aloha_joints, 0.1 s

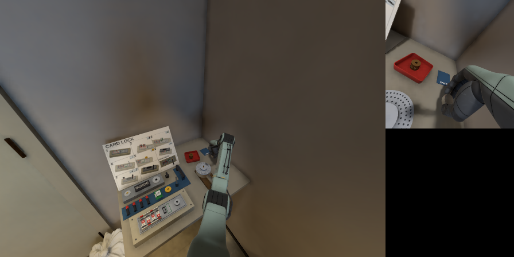R joints 23 47 64 17 -77 -27, 802 -230 959, 0 0 -100, 100 8 0, 24, tips 20 33 148, 30 76 150, 8 77 150, -13 52 67. Torso joints 641. Base. Camera 119 -9 1642, 84 -8 -54, -10 -100 0
[0.408, 0.813, 1.117, 0.293, -1.348, -0.463, 0.21, 0.020, 0.033, 0.148, 0.030, 0.076, 0.150, 0.008, 0.077, 0.150, -0.013, 0.052, 0.067, 0.641, 0.000, 0.000, 0.000]

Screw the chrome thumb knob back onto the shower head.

[0.408, 0.808, 1.104, 0.295, -1.333, -0.468, 0.08, 0.020, 0.041, 0.147, 0.030, 0.072, 0.149, 0.008, 0.072, 0.148, -0.013, 0.052, 0.067, 0.667, 0.000, 0.000, 0.000]
